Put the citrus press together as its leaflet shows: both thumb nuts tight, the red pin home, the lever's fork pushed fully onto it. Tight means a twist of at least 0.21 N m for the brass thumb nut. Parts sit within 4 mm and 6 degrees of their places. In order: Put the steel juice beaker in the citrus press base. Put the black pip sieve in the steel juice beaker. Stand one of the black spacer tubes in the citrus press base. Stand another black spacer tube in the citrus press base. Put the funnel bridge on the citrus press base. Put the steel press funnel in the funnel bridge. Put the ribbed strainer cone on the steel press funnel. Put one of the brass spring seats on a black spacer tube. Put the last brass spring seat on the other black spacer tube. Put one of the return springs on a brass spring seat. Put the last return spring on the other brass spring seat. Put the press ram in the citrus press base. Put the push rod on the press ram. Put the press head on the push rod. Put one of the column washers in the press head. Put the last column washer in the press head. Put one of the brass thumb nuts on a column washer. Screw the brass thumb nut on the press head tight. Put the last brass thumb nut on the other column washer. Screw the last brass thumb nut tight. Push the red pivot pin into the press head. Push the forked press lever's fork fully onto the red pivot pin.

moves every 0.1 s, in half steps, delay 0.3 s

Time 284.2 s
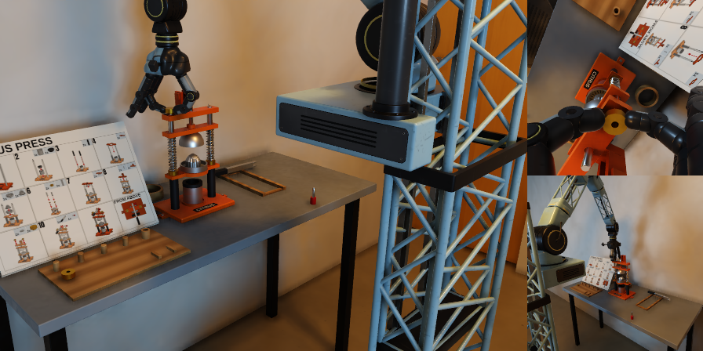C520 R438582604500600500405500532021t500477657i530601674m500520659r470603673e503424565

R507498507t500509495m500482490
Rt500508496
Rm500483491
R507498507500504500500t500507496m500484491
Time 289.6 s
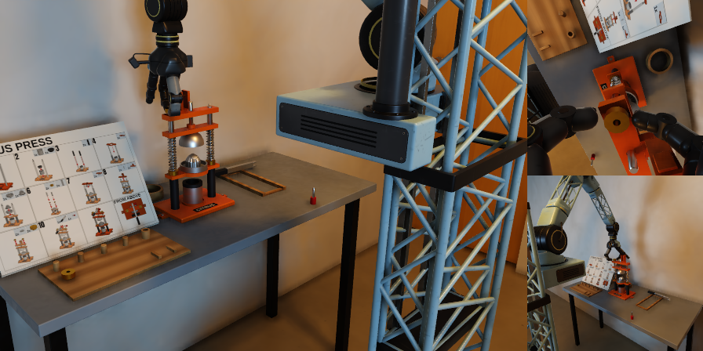C520 R439582605500600500461500592039t500468658i530624658m500530660r470624658e497425556

R500500497500434500500
R501498498500432500500
R503500500500434500500
R503500500500438500500
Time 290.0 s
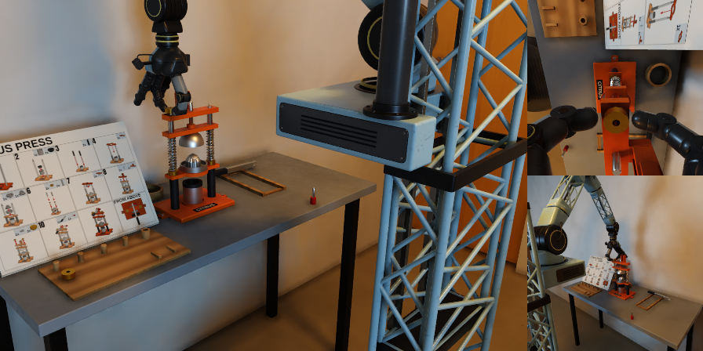C520 R438582605500600500430500572039t500468658i530624658m500530660r470624658e500424560

R500500500500448500500
R500500500500462500500
R500500500500480500500
hold
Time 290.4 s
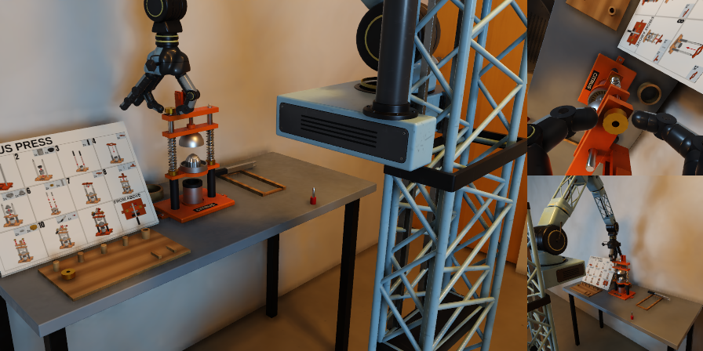C520 R439582604500600500404500530039t500468658i530624658m500530660r470624658e503424566

hold
hold
Rt500504500m500496500r500501499
Rt500507500m500493500
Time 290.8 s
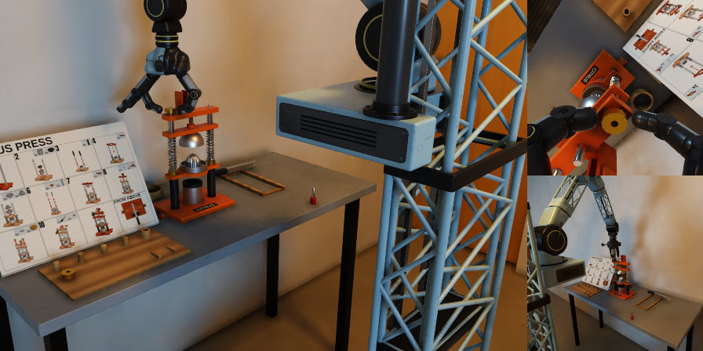C520 R439582604500600500401500511039t500468658i530624658m500530660r470624658e504424568

Rt500510500m500490500
R501502498t500501500m500499500
Rt500502498i500499501m500494497r500500499
R500500500t500507495i500496503m500486492r500497502
Rt500513493i500492506m500477487r500494505
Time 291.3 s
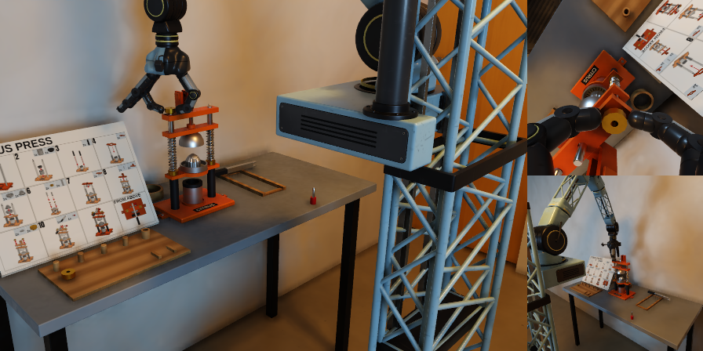C520 R439582604500600500401500512027t500473658i530624658m500524660r470623659e504424568

Rt500513493i500492507r500494505
Rt500515493i500492506m500477488r500495504
Ri500492506r500495503
Ri500492505r500496503
